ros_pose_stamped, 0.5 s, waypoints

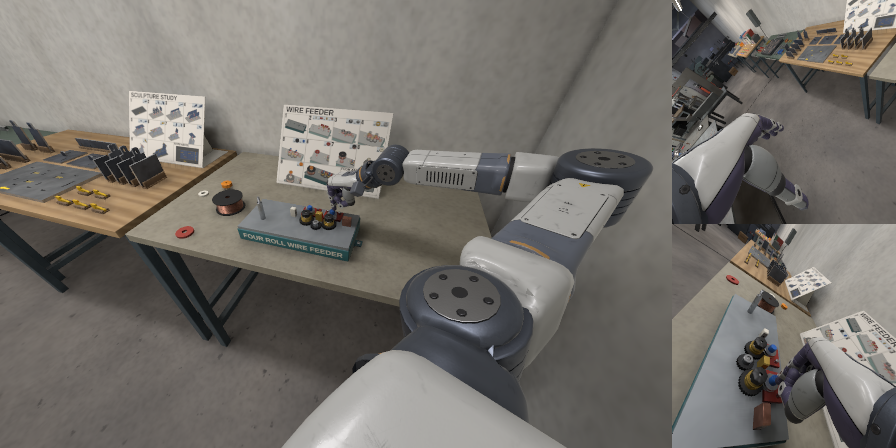R 433 -534 97, 22 0 -97, 97 -1 22, 0, tips 21 44 81, 17 47 124, 6 44 74, -10 40 67, -22 39 59. L 515 366 574, 0 0 -100, -100 0 0, 96, tips 15 12 123, 21 -106 124, 4 -106 125, -13 -107 122, -28 -104 102. Base. Head -55 40. Camera 99 -69 505, 45 -63 -64, -81 -58 0
right_pose: {position: {x: 0.4335, y: -0.5335, z: 0.0970}, orientation: {x: 0.707, y: 0.698, z: 0.079, w: 0.080}}
right_gripper: {position: 0.0000}
right_thumb: {thumb_x: 0.0212, thumb_y: 0.0441, thumb_z: 0.0805}
right_index: {index_x: 0.0175, index_y: 0.0470, index_z: 0.1243}
right_middle: {middle_x: 0.0060, middle_y: 0.0437, middle_z: 0.0742}
right_ring: {ring_x: -0.0099, ring_y: 0.0401, ring_z: 0.0665}
right_little: {little_x: -0.0221, little_y: 0.0392, little_z: 0.0594}
left_pose: {position: {x: 0.5147, y: 0.3665, z: 0.5743}, orientation: {x: 0.707, y: -0.707, z: 0.000, w: 0.000}}
left_gripper: {position: 0.0960}
left_thumb: {thumb_x: 0.0150, thumb_y: 0.0120, thumb_z: 0.1231}
left_index: {index_x: 0.0211, index_y: -0.1057, index_z: 0.1242}
left_middle: {middle_x: 0.0040, middle_y: -0.1062, middle_z: 0.1253}
left_ring: {ring_x: -0.0125, ring_y: -0.1069, ring_z: 0.1215}
left_little: {little_x: -0.0281, little_y: -0.1044, little_z: 0.1022}
base: {forward: 0.0000, left: 0.0000, turn_left: 0.000}
head: {pan: -0.951, tilt: 0.691}

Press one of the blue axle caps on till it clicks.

right_pose: {position: {x: 0.4339, y: -0.5332, z: 0.0831}, orientation: {x: 0.708, y: 0.697, z: 0.079, w: 0.081}}
right_thumb: {thumb_x: 0.0215, thumb_y: 0.0439, thumb_z: 0.0806}
right_index: {index_x: 0.0172, index_y: 0.0480, index_z: 0.1252}
right_middle: {middle_x: 0.0058, middle_y: 0.0431, middle_z: 0.0742}
right_ring: {ring_x: -0.0103, ring_y: 0.0397, ring_z: 0.0661}
right_little: {little_x: -0.0221, little_y: 0.0392, little_z: 0.0593}
left_pose: {position: {x: 0.5147, y: 0.3665, z: 0.5742}, orientation: {x: 0.707, y: -0.707, z: 0.000, w: 0.000}}
base: {forward: 0.0001, left: -0.0002, turn_left: 0.000}
head: {pan: -0.950, tilt: 0.690}
